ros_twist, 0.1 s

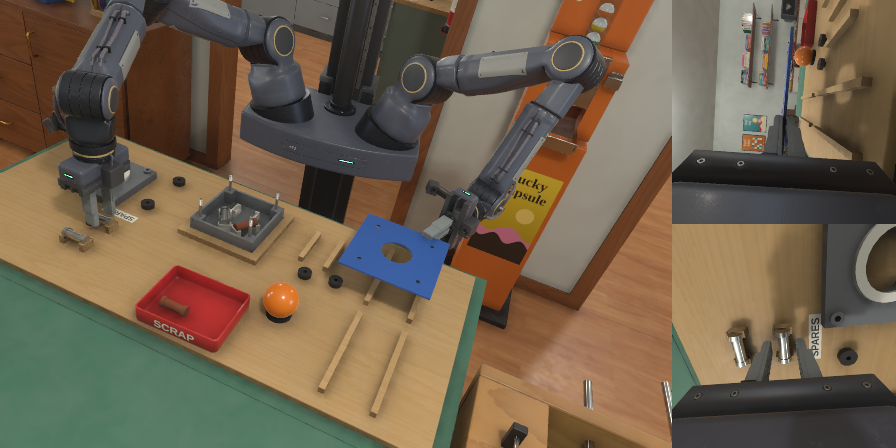R 617 -325 42, 0 0 -100, -98 20 0, 30. L 513 256 97, 85 -52 0, 0 0 -100, 4. Base. Camera 1283 116 634, -81 -3 -59, -17 97 18

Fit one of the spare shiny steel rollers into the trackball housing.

right_twist: {linear: {x: 0.000, y: 0.002, z: -0.012}, angular: {x: 0.00, y: 0.00, z: 0.00}}
right_gripper: {position: 0.030}
left_twist: {linear: {x: 0.000, y: 0.000, z: 0.000}, angular: {x: 0.00, y: 0.00, z: 0.00}}
left_gripper: {position: 0.000}
cmd_vel: {linear: {x: 0.000, y: 0.000}, angular: {z: 0.00}}
